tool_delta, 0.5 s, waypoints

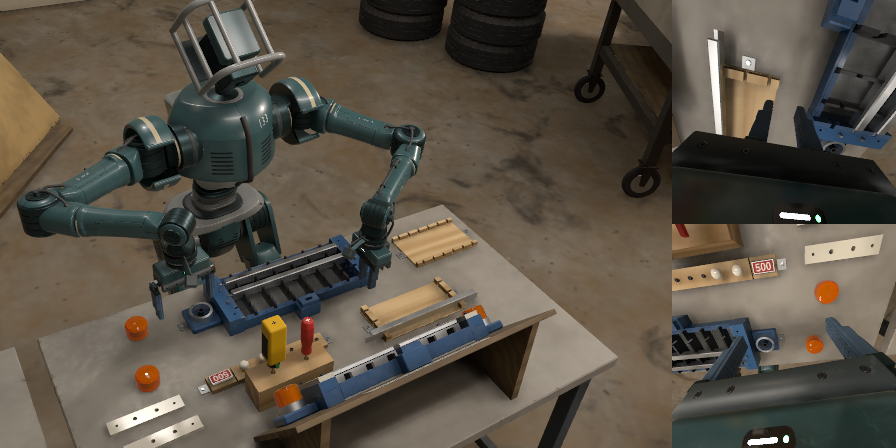R -255 1093 1100, 1 100 0, -80 1 -60, 110. L 161 1197 1317, 0 100 0, -52 0 85, 30. Base. Camera 1296, 4 61 79, 100 -7 0

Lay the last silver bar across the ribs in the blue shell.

R500500500 L401396515501500500500 B500500500
